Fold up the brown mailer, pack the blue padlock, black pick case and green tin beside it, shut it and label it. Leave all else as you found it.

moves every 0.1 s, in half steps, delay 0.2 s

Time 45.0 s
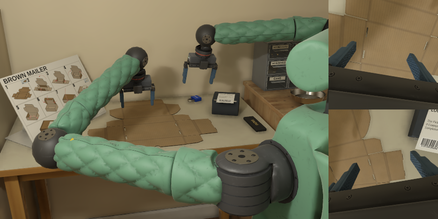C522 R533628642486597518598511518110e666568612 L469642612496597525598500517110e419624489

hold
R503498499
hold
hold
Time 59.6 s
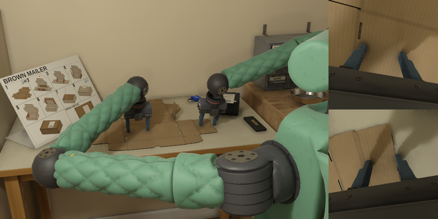C522 R542669622485594531598510517051e669576615 L468670611495596526598500517069e418637484

R489458498498500513500
R481444497496500524500
R468436493495498533500e537512498
R458440491494498534500e526514500
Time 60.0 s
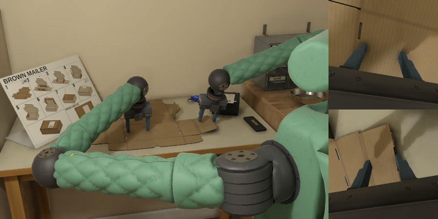C522 R540660622475592530596521517052e674575614 L468670611495596526598500517069e418637484

R446448488493500532500e504516505
R437460487495500526500e480514508
R433478485e456508509
R435492486e438504510
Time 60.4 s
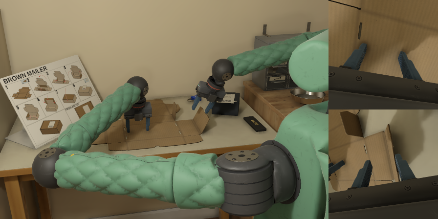C522 R528650620458587527591539516051e676576614 L468670611495596526598500517069e418637484

R444506487501500498500e434504509
R459516490502500494495e436502506
R503520499504500483500e462492499
R551522507505500470495
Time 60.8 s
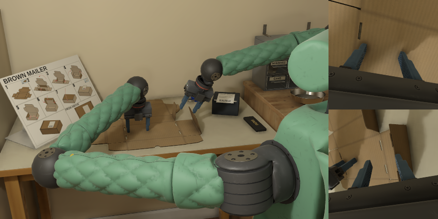C522 R518651618460587527591537516050e663575615 L468670611495596526598500517069e418637484

R573528503506500466495
R572532497506500466500
R545524497504500479495
R517506497501500491500
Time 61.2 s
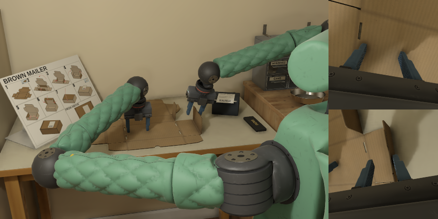C522 R531658618481593531597514518041e662571614 L468670611495596526598500517069e418637484

R504498498499500497495
hold
R503498499500500500495
hold
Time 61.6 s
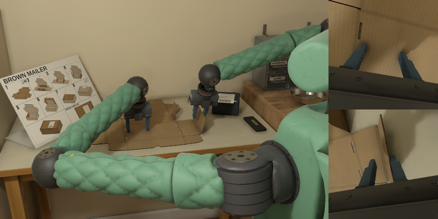C522 R533659618484594532598510518026e661570613 L468670611495596527598500517069e418637484

R501498498500500500495
hold
R500498500502500501495
hold
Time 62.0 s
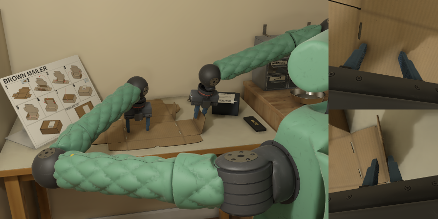C522 R533659618484594532598510518016e661570613 L468670611495596526598500517069e418637484

R501498498500500500495
hold
R501498498500500500497
Re493500500
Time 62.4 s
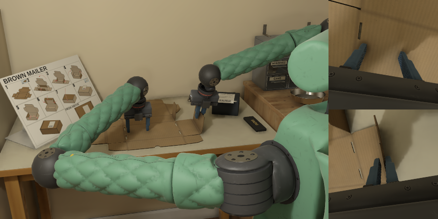C522 R533659618484593532598510518007e661570613 L468670611495596526598500517069e418637484

R502498501500500500497
hold
hold
R500498500
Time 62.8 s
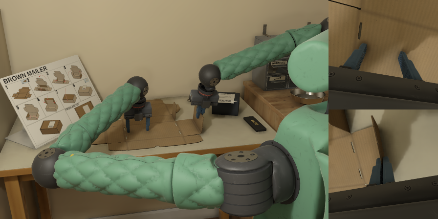C522 R533658618484593532598510518003e661569613 L468670611495596527598500517069e418637484

R498486499501500496500
R492468497502500494500
R482452495502500489500
R470444495503500485500
R458444491503500485500e430466483
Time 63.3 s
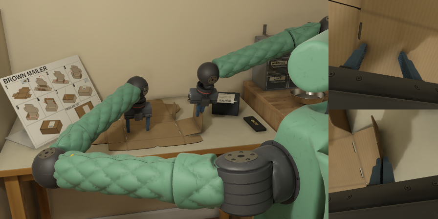C522 R532654618488594533598507518003e657566612 L468670611495596526598500517069e418637484

R452450490503500488500e426470482
R456464490504498491500
R467478492503498495527
R483488496
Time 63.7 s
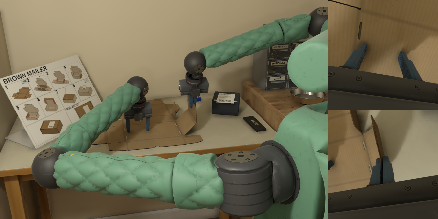C522 R522643616500594534598493517003e643558608 L468670611495596527598500517069e418637484

R498492499501500503540
R521476502499500509540
R539458495499498516526
R544466459498500518500e564494501
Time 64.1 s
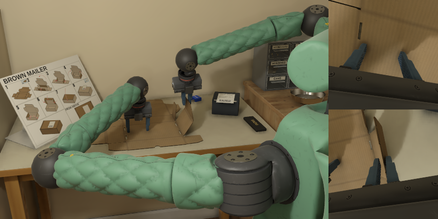C522 R520641616500594534598493517035e644558607 L468670611495596526598500517069e418637484

R534488419497500515500e540492498
R523506403497500512500e523496498 L501526498
R523522407497500512500e515506503
R515554441497500508500e498524513
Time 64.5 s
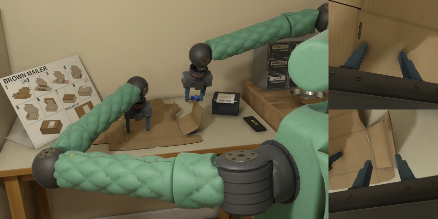C522 R528637601488594533598506518050e655555606 L468670611495596527598500517069e418637484

R508584469e481540521
R503602488e471550526
R501600496e469552525
R499580497e474546521
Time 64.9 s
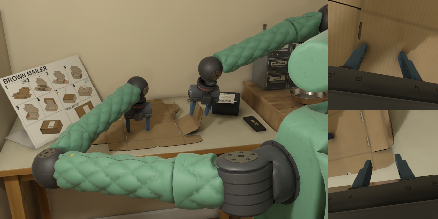C522 R530650593485593532598510518050e653561609 L468670611495596527598500517069e418637484

R501558498e480538516
R503536499e488526511
R501520498
R501508498
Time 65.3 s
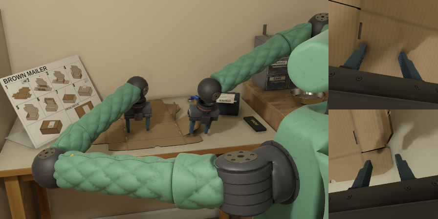C522 R530667593485594532598510518050e649567612 L468670611495596526598500517069e418637484

hold
R502498501
hold
R500500500
R494504498
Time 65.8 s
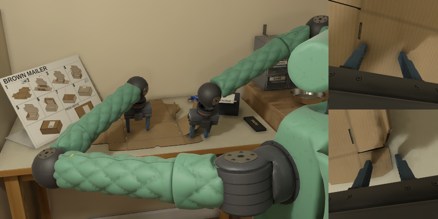C522 R530668593485594532598510518050e648568613 L468670611495596526598500517069e418637484

R487510498501500498500
R488504499
R491500499
hold
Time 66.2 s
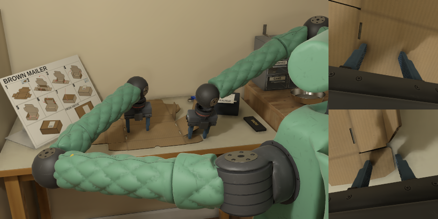C522 R528669592486594532598508517050e645569612 L468670611495596526598500517069e418637484

R498496499
R498484499499500509500
R496468499497500515500
R489450498495500526500e549506506
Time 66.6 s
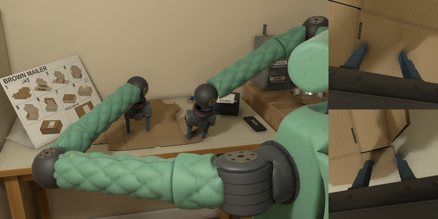C522 R528668592483593532598512517051e646569613 L468670611495596526598500517069e418637484

R479440496495500537500e559514508
R470442495492500541500e556524510
R459450492492498541500e538532511
R449464490495498530500e508526510
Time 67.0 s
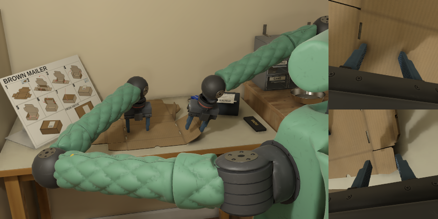C522 R523655592461588528592535516051e657570613 L468670611495596526598500517069e418637484

R441478487497500519500e475522510
R431496485498500513500e448520509
R431520485498500506494e432522508
R438548488e428530507
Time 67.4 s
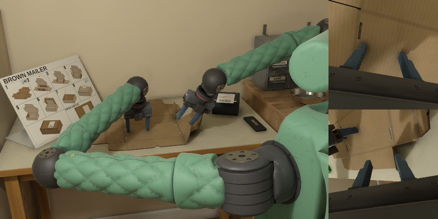C522 R511649589451583527587546516048e654571614 L468670611495596527598500517069e418637484

R451570491498500499500e433544511
R467554492500498500496e451536509
R480544494
R493528496
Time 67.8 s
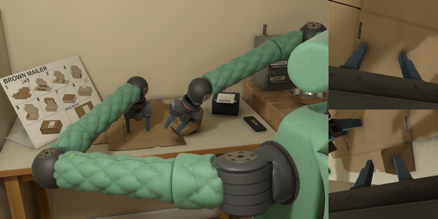C522 R502661588452584526588545516040e641576615 L468670611495596526598500517069e418637484

R501510498501500498504
R518472502504500483500
R533438508505502467508
R537410517507502461500e487418465
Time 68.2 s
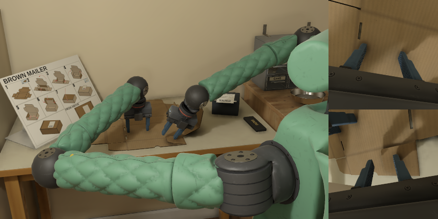C522 R502663588456586527590541517044e638576615 L468670611495596526598500517069e418637484

R531412523506500466500e490430467
R519444518504500479500
R509478508
R503496502
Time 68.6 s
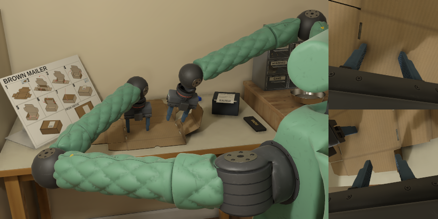C522 R508647592477592531597519517050e637561608 L468670611495596527598500517069e418637484

hold
hold
hold
hold
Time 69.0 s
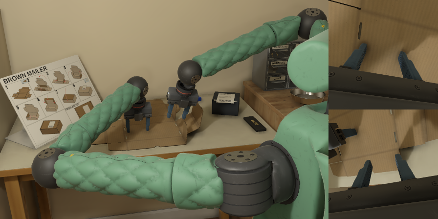C522 R508647592478592531597518517050e637561608 L468670611495596526598500517069e418637484

L494476506498500499500e504488515
R499498502500496500505 L480432513497500498493e504470519
R493498510501476496500 L447420532499500494500e506472523
R488500518501454491505 L420442548498500492485e511482531
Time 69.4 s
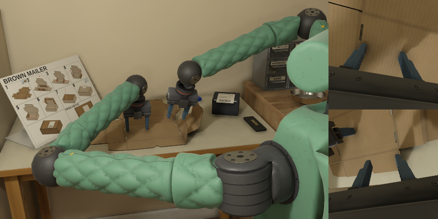C522 R507647592477592531597518518055e637561608 L466664613496597525598499517069e418634486

R483504525501444488500 L405464560497500491500e515490539
R482504527501442488505 L403474563497502491496e520494547
R481506526501442488500 L414504554498500492500e519504544
R481504526501444488506 L435534541499500494500
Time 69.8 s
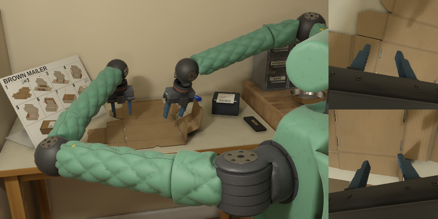C522 R504648598475594522584510553065e638567611 L446655625504597522598492517050e420630492

R480508523501444491500 L463554523499500497500
R476508522502444494507 L492556509
R472514520503442495500e472548513 L504542501
R471518519502442497507 L504524498
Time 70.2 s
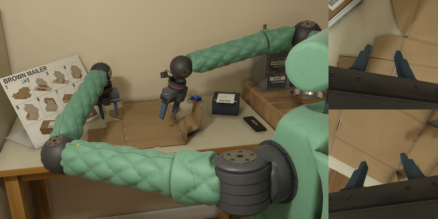C522 R498650603475596511555504584078e636575614 L437665631507597521598489517050e422634495

R467522517503442499500 L504510498
R463528516503442502507
R461532515505444503500e458562508
R464536515505446503500e458560506
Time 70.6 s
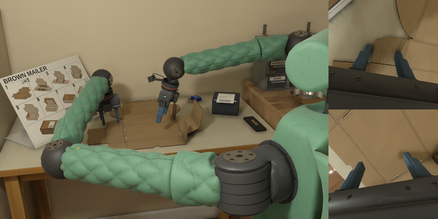C522 R490656608473596501508502600092e631586617 L437669631507597522598490517050e422635495

R475542510503460502500e465558506
R488546507502478501500
R496534502
R500526500500498500503
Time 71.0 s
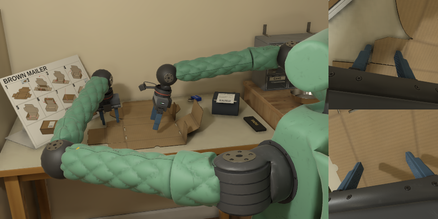C522 R485666610473596495483500599092e626595618 L437669631507597522598490517050e422635494

R501528498
R504534498
R504524498
R503524499500500500500
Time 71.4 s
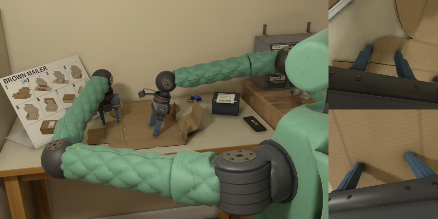C522 R484670610472596495483500599095e625599618 L437669631507597522598490517050e422635494

hold
hold
hold
hold
